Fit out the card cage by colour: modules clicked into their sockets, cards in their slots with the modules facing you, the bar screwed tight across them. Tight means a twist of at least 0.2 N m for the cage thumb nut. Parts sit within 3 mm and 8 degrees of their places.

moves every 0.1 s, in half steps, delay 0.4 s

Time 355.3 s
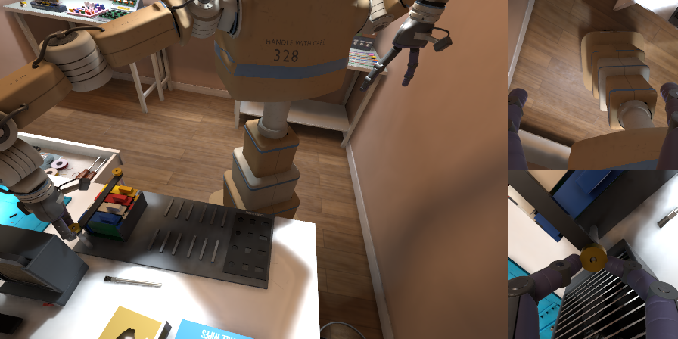C546 R400641321499600500558501419018t500482645i500517645e420554367 L596561393500600500407500463126t500575646i500426647e637482432

Rt500499500i500501500
R508494509t500497500i500503500
R507494507t500496500i500504500
R506494506t500495500i500506500
R503490506500498500500t500496500
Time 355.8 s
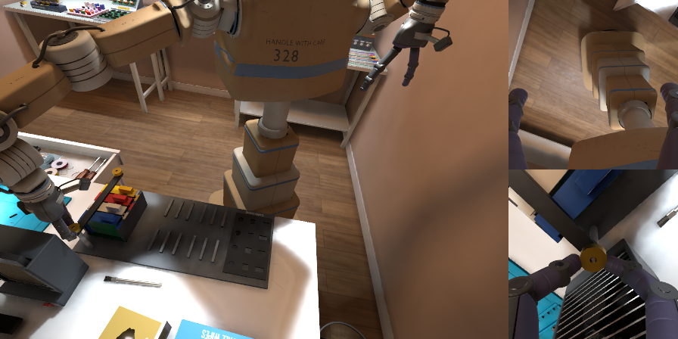C546 R400641321499600500558501419020t500481646i500518646e420554367 L596561393500600500407500463126t500575646i500426647e637482432

R501474510500490500500i500504501
R503460520500476500500
R505466537500442500500e460462545
R508480554500408500500
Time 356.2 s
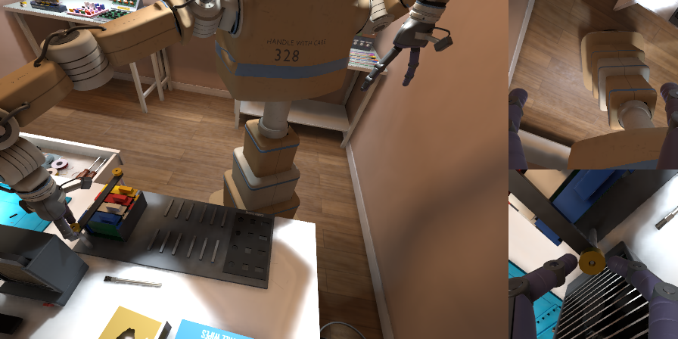C546 R401640321499600501558501419029t500476646i500522646e420554367 L596561394500600500407500463126t500575646i500426647e637482432

R512490561501390499500
R512494555501386499500
R509498550500384497500
R509498547500384497500
